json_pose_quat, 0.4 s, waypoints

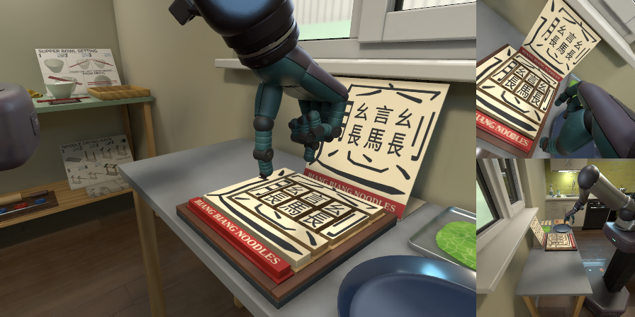R 394 -260 166, 0 0 -100, 100 1 0, 40, tips 15 9 125, 15 84 125, 6 44 74, -10 40 66, -22 39 59. Base. Camera 146 -486 288, 56 75 -35, 80 -60 -1
{"arm": {"position": [0.394, -0.260, 0.166], "rotation": [0.003, -0.705, -0.709, 0.000], "gripper": 0.040, "thumb": [0.015, 0.009, 0.125], "index": [0.015, 0.084, 0.125], "middle": [0.006, 0.044, 0.074], "ring": [-0.010, 0.040, 0.066], "little": [-0.022, 0.039, 0.059]}, "base": [0.000, 0.000, 0.000]}

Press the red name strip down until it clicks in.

{"arm": {"position": [0.395, -0.262, 0.168], "rotation": [0.001, -0.706, -0.709, 0.000], "gripper": 0.041, "little": [-0.021, 0.039, 0.059]}}
